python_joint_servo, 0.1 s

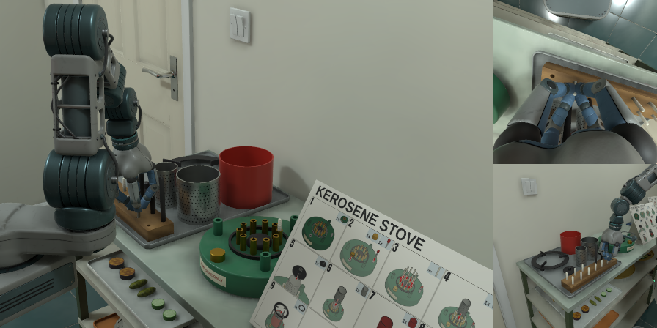R joints 53 -90 2 138 6 33 -17, 406 16 72, 14 0 -99, 63 77 9, 3, tips 0 -11 157, 11 0 157, 0 11 158, -11 0 157. Torso joints 576. Camera -439 -1031 752, 70 59 -40, 65 -76 2
arm.servo_j([0.922, -1.572, 0.041, 2.409, 0.105, 0.579, -0.295])
arm.gripper.move(0.003)
arm.move_thumb(0.000, -0.011, 0.157)
arm.move_index(0.011, 0.000, 0.157)
arm.move_middle(0.000, 0.011, 0.158)
arm.move_ring(-0.011, 0.000, 0.157)
torso.move(0.576)

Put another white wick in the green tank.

arm.servo_j([0.922, -1.573, 0.022, 2.404, 0.107, 0.602, -0.297])
arm.gripper.move(0.000)
arm.move_thumb(0.000, -0.002, 0.152)
arm.move_index(-0.004, 0.000, 0.149)
arm.move_middle(0.000, -0.005, 0.149)
arm.move_ring(0.004, 0.000, 0.149)
